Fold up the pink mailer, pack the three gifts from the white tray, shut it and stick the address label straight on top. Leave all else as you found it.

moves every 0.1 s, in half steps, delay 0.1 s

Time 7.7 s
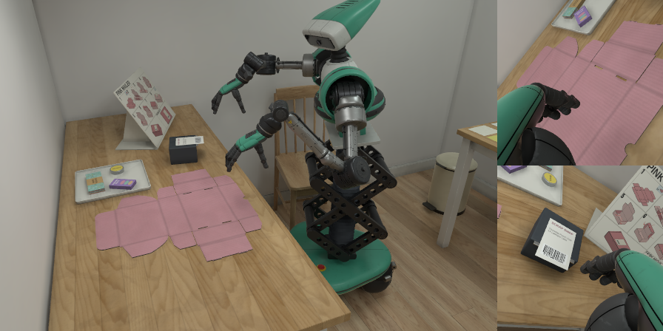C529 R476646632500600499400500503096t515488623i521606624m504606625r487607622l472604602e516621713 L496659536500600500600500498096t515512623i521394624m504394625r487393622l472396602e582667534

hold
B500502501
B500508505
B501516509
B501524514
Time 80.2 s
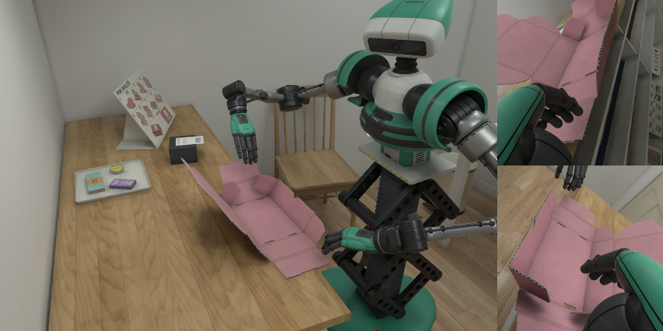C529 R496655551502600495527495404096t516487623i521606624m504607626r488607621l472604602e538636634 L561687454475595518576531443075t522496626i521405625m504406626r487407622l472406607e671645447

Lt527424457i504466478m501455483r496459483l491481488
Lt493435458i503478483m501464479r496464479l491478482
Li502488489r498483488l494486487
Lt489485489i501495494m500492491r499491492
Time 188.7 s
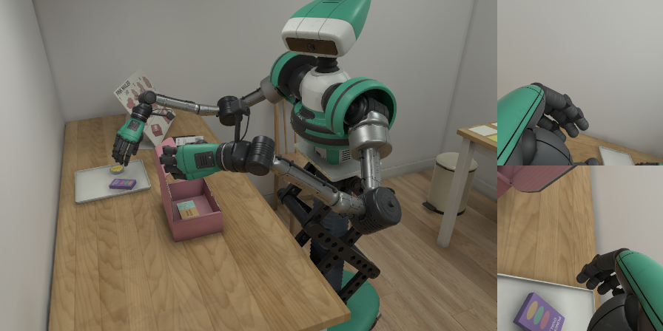C529 R388664564466594499488495401072t514503624i521590626m504590625r487591622l473591609e477643621 L459603453451526583586500551032t515477624i521430625m504430625r487430621l473427609e572641441

hold
hold
R480526502494500500500
R462552502492498501500
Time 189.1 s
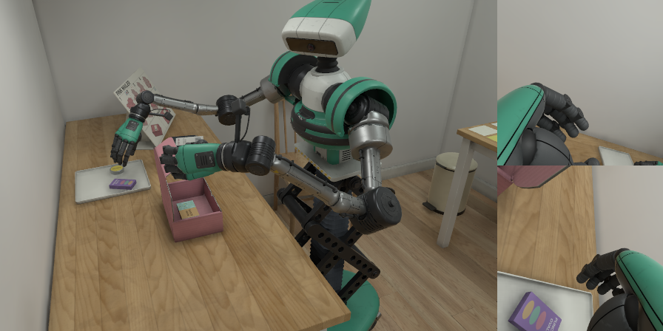C529 R387664564465594499490495401072t514503624i521590626m504590625r487591622l473591609e477642621 L459603453451526583586500551032t515477624i521430625m504430625r487430621l473427609e572641441

R451568503489498501500
R453564503487498503500
R469556503
R487542500
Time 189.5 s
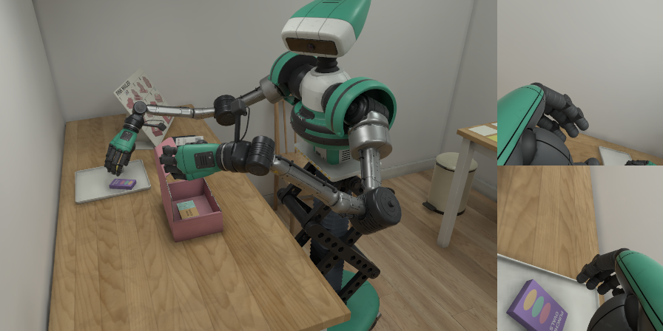C529 R379676564465593491491488401072t515503624i521590626m504590625r487591622l473591609e475640615 L459603453451526583586500551032t515477624i521430625m504430625r487430621l473427609e572641441

R496534499
R498536499
R497536500
R497534500
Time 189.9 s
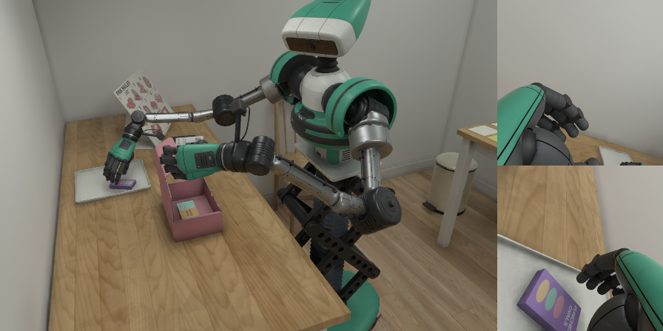C529 R377684564465593490491486401072t515503624i521590626m504590625r487591622l473591609e474639611 L459603453451526583586500551032t515477624i521430625m504430625r487430621l473427609e572641441

R497520500
R500508500
Rt501500500
hold
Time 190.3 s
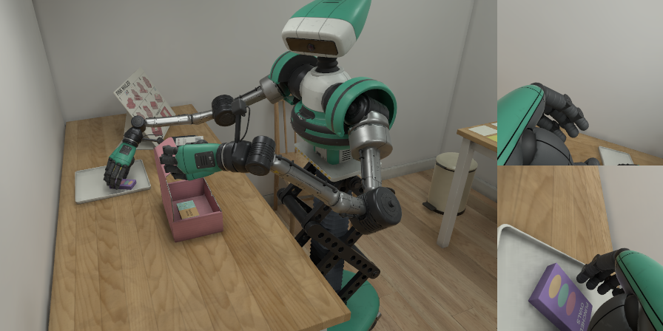C529 R377688564464593490491487401072t514503624i521590626m504590625r487591622l473591609e474639610 L459603453451526583586500551032t515477624i521430625m504430625r487430621l473427609e572641441

Rt502500500
Rt502506500i500495500m500494500r500495500l500494501
Rt501512500i500490500m500489500r500489500l500489501
Rt501513500i500489500m500488500r500488500l500490500
Rt501512500i500489500m500488500r500488500
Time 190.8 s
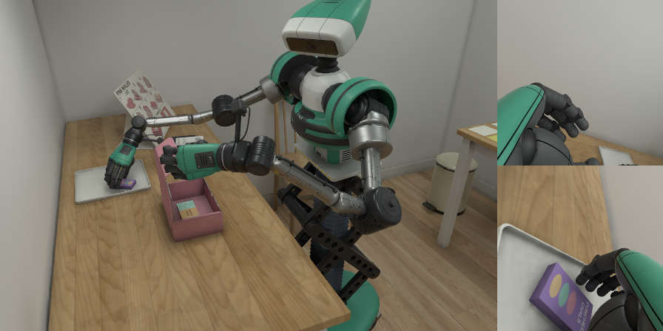C529 R377688564464593491491487401063t514507624i521585626m504584625r487586622l473584611e474639610 L459603453451526583586500551032t515477624i521430625m504430625r487430621l473427609e572641442

Rt502510500i500495500m500495500r500495500l499495499
Rt502498500i500499500m500495500r500495500l500497500
Rt502507499i500495499m500499499r500495500l500496500
Rt503523496i500487498m500495499
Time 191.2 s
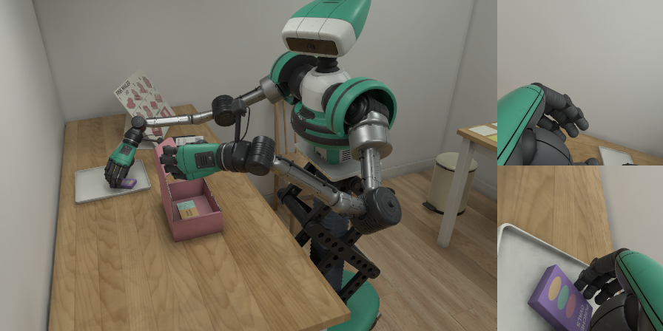C529 R377688564464593491491487401047t514515624i521578626m504575625r487575622l472576609e474639610 L459603453451526583586500551032t515477624i521430625m504430625r487430621l473427609e572641442

Rt505539489i500480495m500491497
Rt505541487i499478494m500490497l500499500
R500486500t505540486i499474493m500487497r500498500l500498500
R502460501i499473493r500497500l500496500
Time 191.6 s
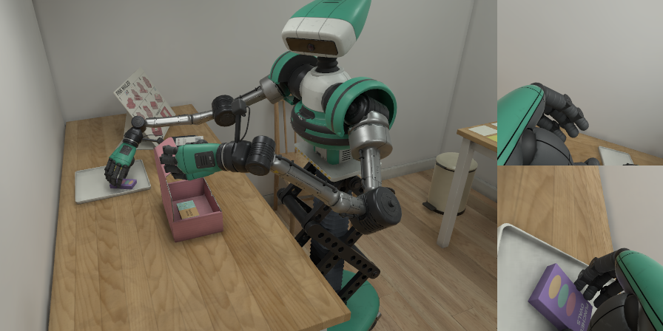C529 R377688564464593490491486401042t514519624i521577625m504574624r487571622l473574609e474639610 L459603453451526583586500551032t515477624i521430625m504430625r487430621l473427609e572641442

R506438502t504539486l500497500
R513432503t503532490i499477494m501489497
R516446503t502524494i499482497m501491498
R510470501t502520495i499484497m500492498
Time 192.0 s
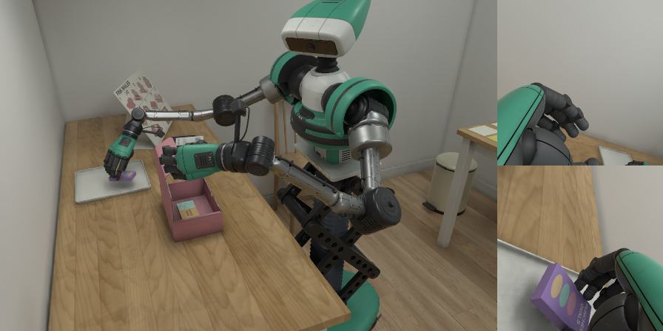C529 R378679564464593491491487401041t514519624i521577625m504574625r487568622l473570609e474640614 L459603453451526583586500551032t515477624i521430625m504430625r487430621l473427609e572641441

Rt501518496m500493498
Rt501517497i499484497
R500500500t501519496
R504498501500504500500t502524495i499483497m500493499
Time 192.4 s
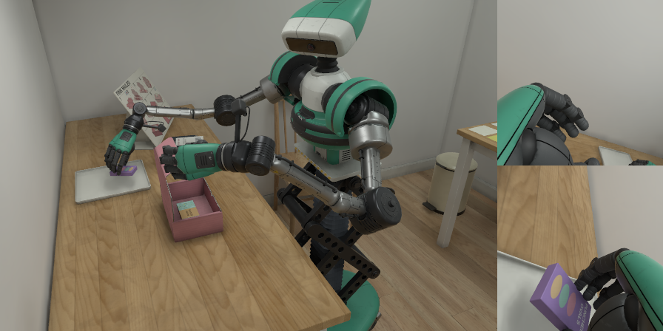C529 R379675564464593490491486401043t514518624i521577626m504574625r487568622l473570609e475641615 L459603453451526583586500551032t515477624i521430625m504430625r487430621l473427609e572641441

R526486506500516500500t503529493i499481496m500492498
R553476511500528500500t504537488i499476494m500489497
R571468512500536500500t504539486i499474493m501488496
R575468513500538500500t504538487
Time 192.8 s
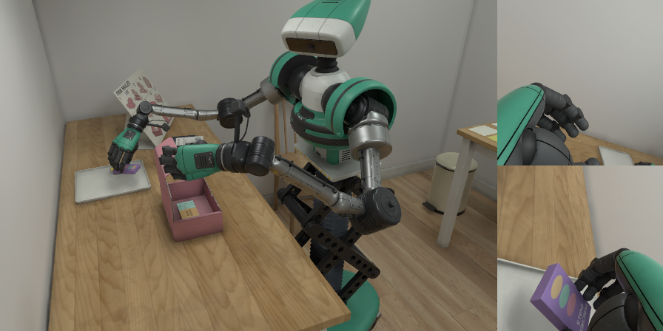C529 R384673566464593494481487403042t514518624i521577626m504574625r487568622l473570609e479647621 L459603453451526583586500551032t515477624i521430625m504430625r487430621l473427609e572641441

R573472512500538500500t503536489i499475494
R572478514500538500500t503533490i499476495m500489497
R571484512498540499500t502529492i499480496m500490497
R571488515498540499500t502524494i499483497m500492498
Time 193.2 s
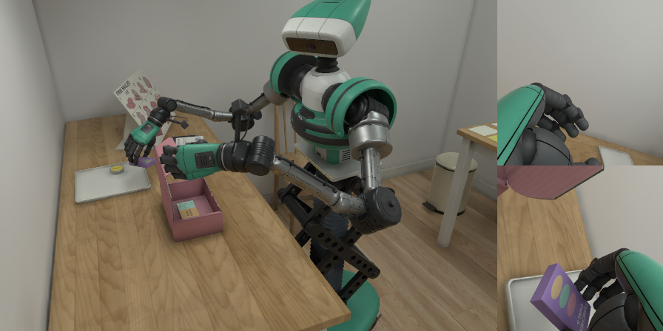C529 R398667569463593504457486411042t514519624i521577626m504574625r487568622l473570609e490655632 L459603453451526583586500551032t515477624i521430625m504430625r487430621l473427609e572641442

R571492515501540498500t502520496i500485497m501493498
R570492517501540498500t502518496i500486497
R568492515501540498500t502517497
R569492514500540500500t502521496i499484497
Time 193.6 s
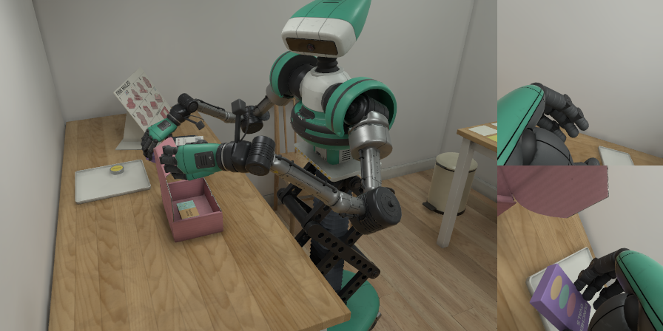C529 R413665572466593513434486426042t513518624i522577626m504574625r487568622l473570609e498660637 L459603453451526583586500551032t515477624i521430625m504430625r487430621l473427609e572641442

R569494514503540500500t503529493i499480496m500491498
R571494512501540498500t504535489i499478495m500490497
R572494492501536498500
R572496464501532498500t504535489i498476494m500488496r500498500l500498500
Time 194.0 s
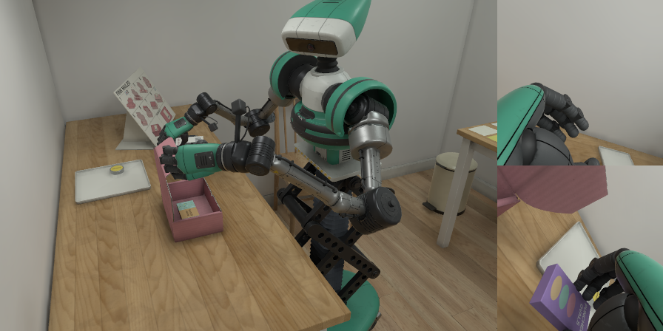C529 R427664576470593522416485447042t513518624i522576626m505573625r487568622l473570609e505664637 L459603453451526583586500551032t515477624i521430625m504430625r487430621l473427609e572641442

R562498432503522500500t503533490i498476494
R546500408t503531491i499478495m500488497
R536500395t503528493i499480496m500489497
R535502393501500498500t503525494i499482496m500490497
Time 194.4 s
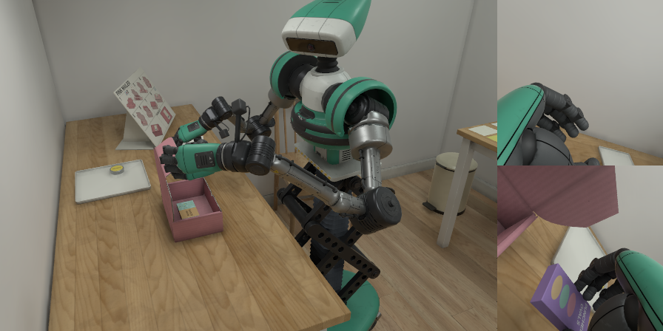C529 R440663564474593526409485461042t513518624i521577626m504574625r487566622l473569609e504668626 L459603453451526583586500551032t515477624i521430625m504430625r487430621l473427609e572641441

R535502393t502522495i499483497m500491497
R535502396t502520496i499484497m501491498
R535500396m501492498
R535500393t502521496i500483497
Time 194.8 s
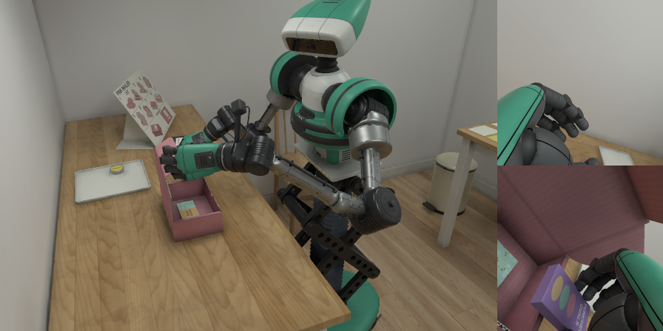C529 R447664543475593527409486461042t513518624i521577626m504574626r487566622l473568609e500668608 L459603453451526583586500551032t515477624i521430625m504430625r487430621l473427609e572641441

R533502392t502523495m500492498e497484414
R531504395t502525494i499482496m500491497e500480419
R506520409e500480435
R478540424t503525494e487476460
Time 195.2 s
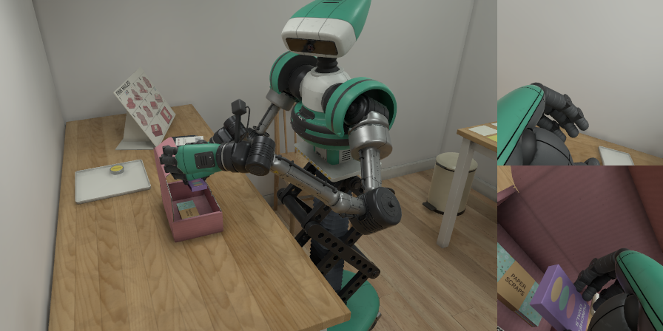C529 R454664521475593527409487461042t513518624i521576626m504573626r487566622l473568609e500665590 L459603453451526583586500551032t515477624i521430625m504430625r487430621l473427609e572641441

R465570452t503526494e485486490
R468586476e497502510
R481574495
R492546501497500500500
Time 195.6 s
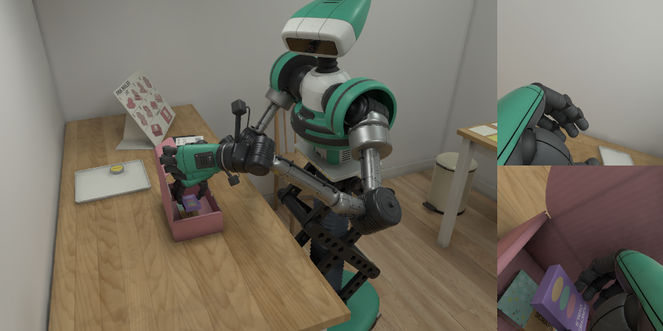C529 R449676509475593528409487461042t513518624i521576626m504573626r487566622l473568609e498662585 L459603453451526583586500551032t515477624i521430625m504430625r487430621l473427609e572641441

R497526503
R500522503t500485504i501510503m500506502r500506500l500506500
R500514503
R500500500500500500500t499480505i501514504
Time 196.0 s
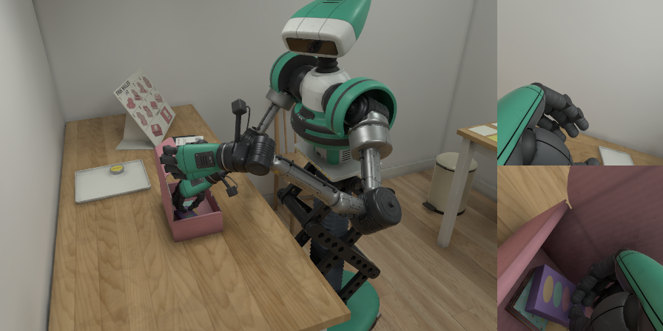C529 R448683509474593527409486461008t516540620i520560622m504566624r487567622l473570609e500664587 L459603453451526583586500551032t515477624i521430625m504430625r487430621l473427609e572641441

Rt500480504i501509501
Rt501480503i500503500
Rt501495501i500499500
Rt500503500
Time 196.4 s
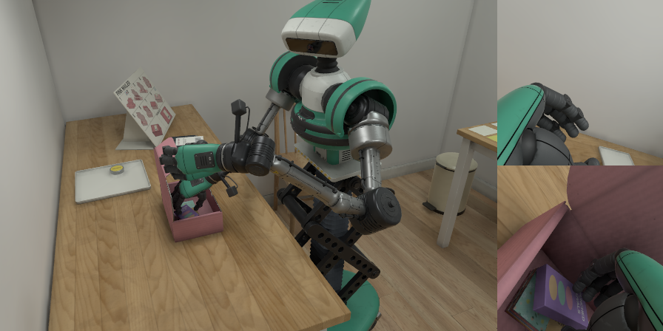C529 R448683509474593526409486461040t515519625i521575626m504572625r487572622l473574609e500664587 L459604453451526583586500551032t515477624i521430625m504430625r487430621l473427609e572641441

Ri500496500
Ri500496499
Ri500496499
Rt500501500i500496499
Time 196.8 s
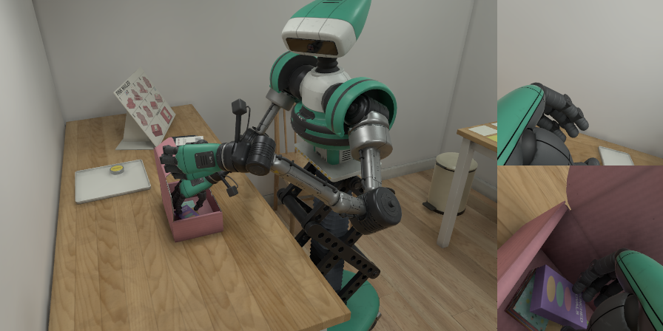C529 R448683509474593526409486461037t515521625i521573626m504572625r487572622l473574609e500664587 L459603453451526583586500551032t515477624i521430625m504430625r487430621l473427609e572641441

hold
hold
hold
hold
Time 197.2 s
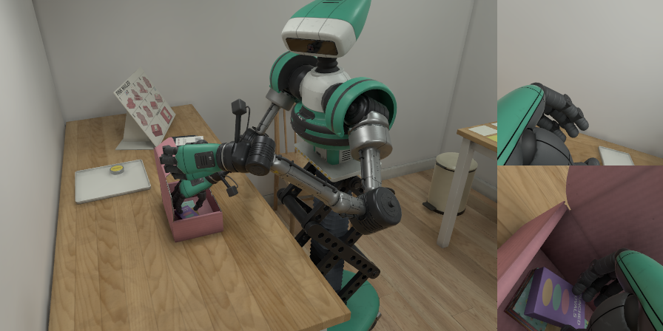C529 R448683509474593526409486461035t515522625i521571625m504572625r487572622l473574609e500664587 L459603453451526583586500551032t515477624i521430625m504430625r487430621l473427609e572641441

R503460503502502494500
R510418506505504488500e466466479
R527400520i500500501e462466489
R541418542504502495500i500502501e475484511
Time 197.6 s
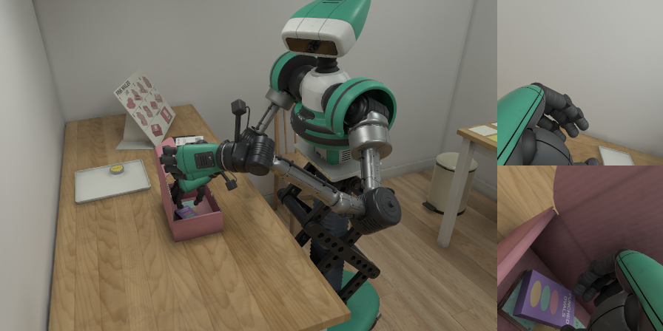C529 R449675510478594528408489462034t515522625i521570625m504572625r487572622l473574609e497661585 L459603453451526583586500551032t515477624i521430625m504430625r487430621l473427609e572641441

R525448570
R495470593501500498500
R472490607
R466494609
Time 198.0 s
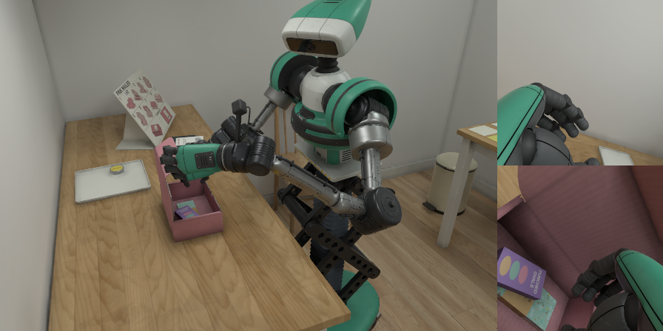C529 R453663522479594529408491463035t515522625i521571626m504572625r487572622l473574609e493661592 L459603453451525583586500551032t515477624i521430625m504430625r487430621l473427609e572641441

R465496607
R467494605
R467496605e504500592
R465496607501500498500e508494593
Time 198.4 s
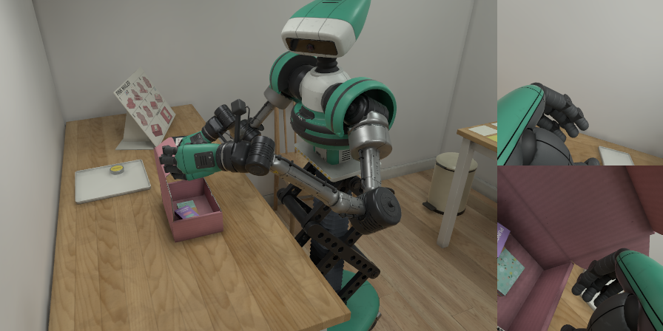C529 R446663544480594529408491463035t515522625i521572626m504572625r487572622l473574609e494663610 L459603453451526583586500551032t515477624i521430625m504430625r487430621l473427609e572641441

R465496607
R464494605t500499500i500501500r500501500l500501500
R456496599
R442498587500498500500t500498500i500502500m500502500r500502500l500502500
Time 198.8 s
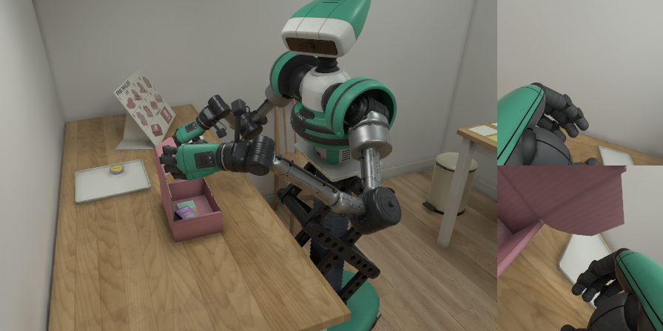C529 R439662565480594529408492462035t515522625i521572626m504572625r487572622l473574609e496662629 L459603453451526583586500551032t515477624i521430625m504430625r487430621l473427609e572641441

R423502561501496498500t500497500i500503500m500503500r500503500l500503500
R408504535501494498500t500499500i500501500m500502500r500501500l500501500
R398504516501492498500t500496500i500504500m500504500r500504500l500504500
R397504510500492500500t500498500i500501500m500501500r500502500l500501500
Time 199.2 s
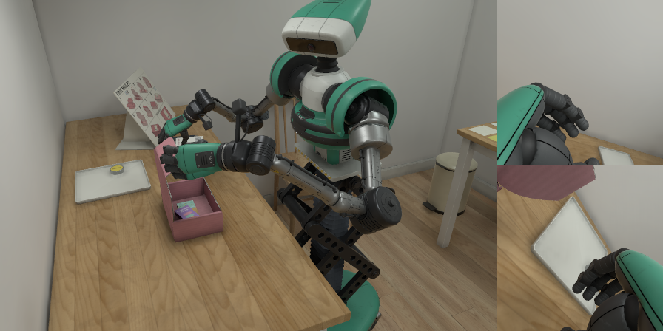C529 R424662578480594529409493460040t515519625i521574626m504574625r487575622l473577609e496659637 L459603453451526583586500551032t515477624i521430625m504430625r487430621l473427609e572641442

R398504506500492500500t500494500i500506500m500506500r500506500l500506500
R400504507502492501500t500499500i500501500m500501500r500501500l500501500
R398504506502492501500t500494500i500506500m500506500r500506500l500506500
R398504506500492500500t500498500i500501500m500501500r500501500l500501500
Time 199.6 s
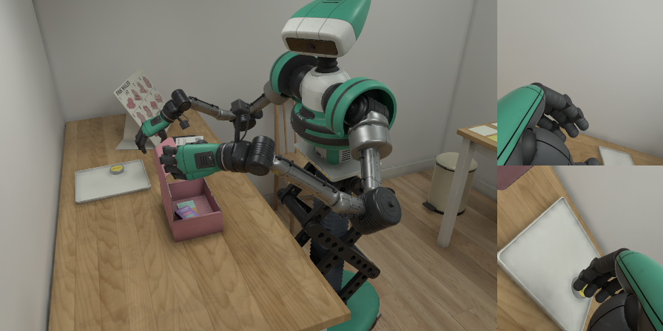C529 R404663581480594528411495455049t515515625i521579626m504579625r487579622l473582610e489654632 L459603453451526583586500551032t515477624i521430625m504430625r487430621l473427609e572641441

R398504506500492500500t500493500i500506500m500506500r500506500l500506500
R398504506499492502500t501498500i500502500m500502500r500502500l500501500
R398504506500490503500t501493500i500507500m500507500r500507500l500506499
R404502506500492503500i500506500m500506500r500506500
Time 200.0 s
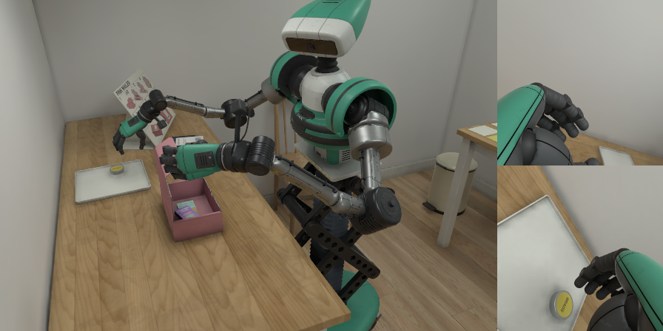C529 R383664582480594527413496450058t515510625i521583626m504583625r487584622l473587610e480647625 L459603453451526583586500551032t515477624i521430625m504430625r487430621l473427609e572641441

R438500503502494501500l500503499
Rl500501500
hold
hold
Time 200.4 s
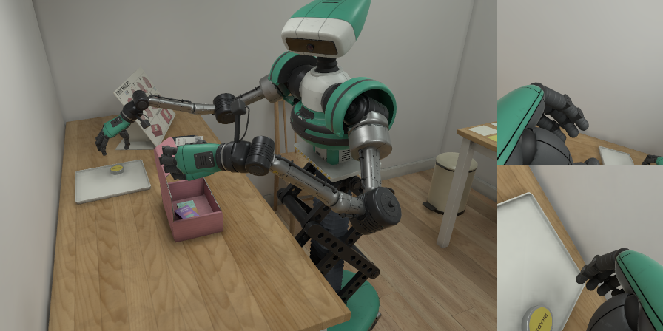C529 R370665583479594527416496447069t515505625i521589626m504589625r487590622l473589609e475640618 L459603453451526583586500551032t515477624i521430625m504430625r487430621l473427609e572641441

hold
hold
hold
R498502499
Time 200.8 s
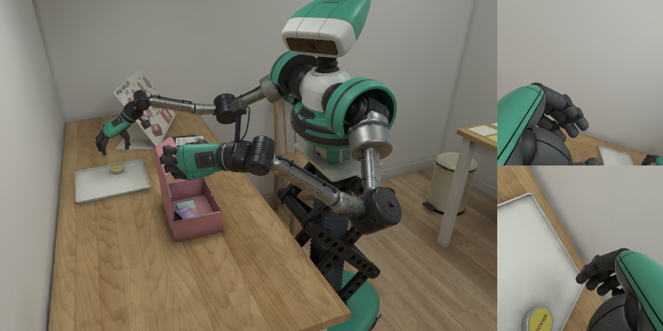C529 R370664583478594527416496446069t515505625i521589626m504589625r487590622l473590609e475640618 L459603453451526583586500551032t515477624i521430625m504430625r487430621l473427609e572641441

hold
hold
hold
R492528509501502498500
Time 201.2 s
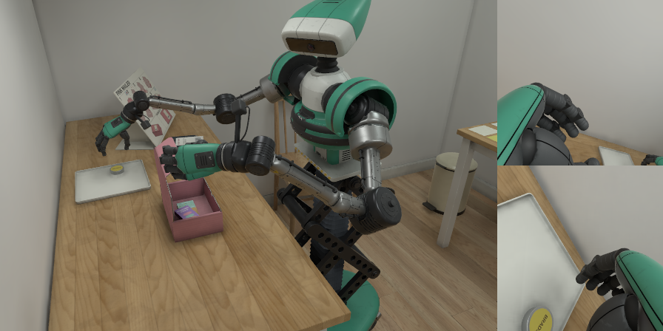C529 R370665583478594527416496446069t515505625i521589626m504589625r487590622l473590609e475640618 L459603453451526583586500551032t515477624i521430625m504430625r487430621l473427609e572641441

R483556520501502496500
R480574527502502494500
R480568527504502495500
R487556518503502497500
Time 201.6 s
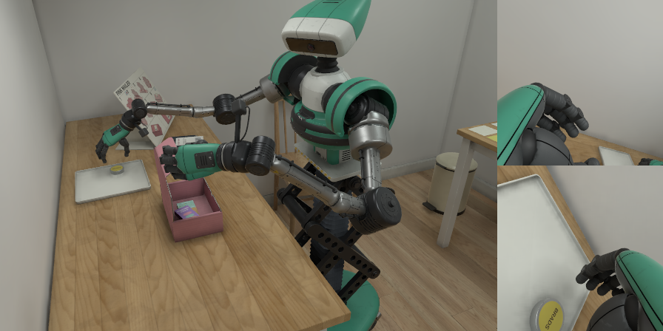C529 R367676587481594528415499447069t515505625i521589626m504589625r487590622l473590609e474640616 L459603453451526583586500551032t515477624i521430625m504430625r487430621l473427609e572641441

R495542509
R499536502
R500536503
R499536504
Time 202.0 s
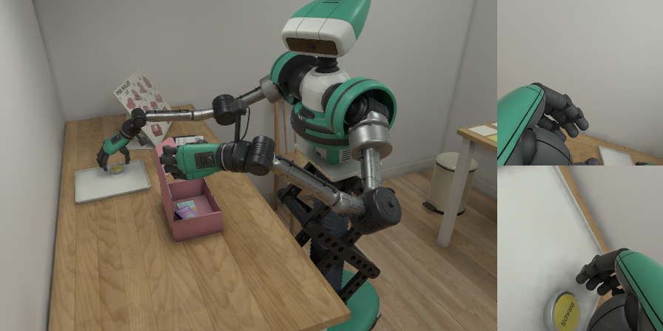C529 R366685588483594529415500448069t515505625i521589626m504589625r487590622l473590609e474639614 L459603453451526583586500551032t515477624i521430625m504430625r487430621l473427609e572641441

R499534504
R499522502
Rt500501500m500497500r500498500l500498500
Rt500507500i501495500m500492500r500492500l500492500
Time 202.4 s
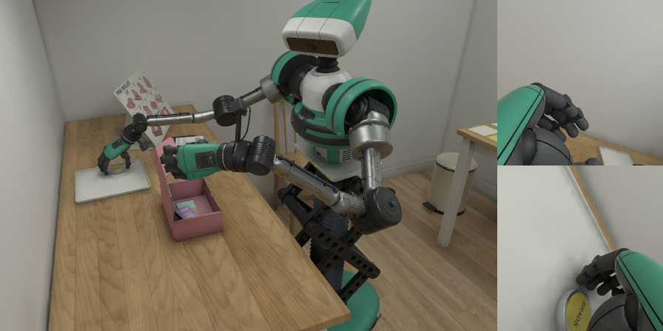C529 R366689589481594529415499448069t515505625i520588626m504589625r487590622l473590609e474640613 L459603453451526583586500551032t515477624i521430625m504430625r487430621l473427609e572641441

Rt500510500i501490500m500488500r500489500l499490500
Rt500510500m500488500r500489500l499492499
Rt500510500i501490500m500489500r500488500l499492499
Rt500497500i501489500m500500499r500494500l500496500
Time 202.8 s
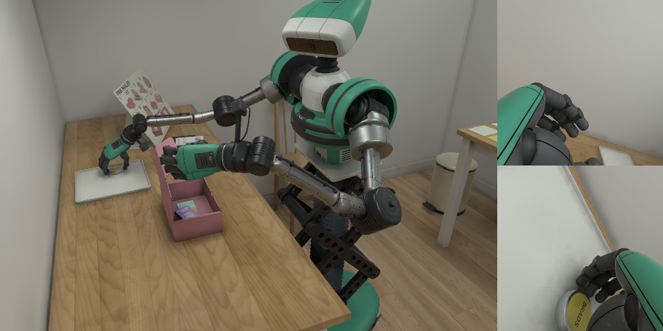C529 R365689588481594528415498448053t515513625i520586626m504578626r487578622l473578609e474640613 L459603453451526583586500551032t515477624i521430625m504430625r487430621l473427609e572641442

Rm500501499r500495499l500496500
Ri501489499
Rt500500499i501495500r500502500l500502500
Rt500509499i501497500m500497500
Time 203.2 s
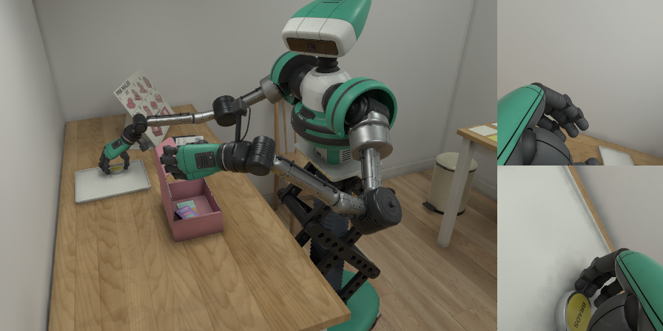C529 R365689588481594528415498448053t515510625i520578625m504578625r487571621l472573609e474640613 L459603453451526583586500551032t515477624i521430625m504430625r487430621l473427609e572641441

Rt501518498i501494499m500494499r500502500l500501500
Rt501522497i501490499m500492499r500499500l500499500
R502506504t500518497i501489498m500491498
R503484503t500518497i500487499m501488498r500497500l500497500
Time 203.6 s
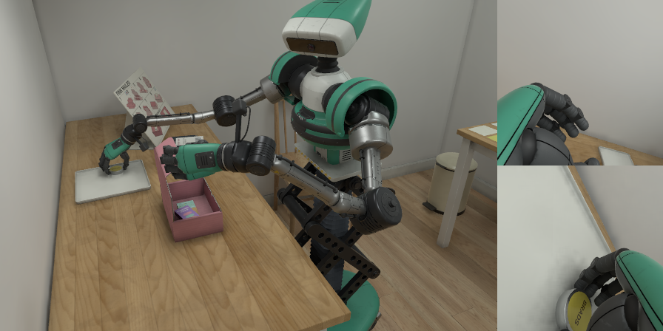C529 R365689588481594529415498448047t516517624i520578625m504579626r487573622l473575609e474640613 L459603453451526583586500551032t515477624i521430625m504430625r487430621l473427609e572641442

R505458504
R510434503t500519497i500489499
R517432501t500520496i500490498
R516456500
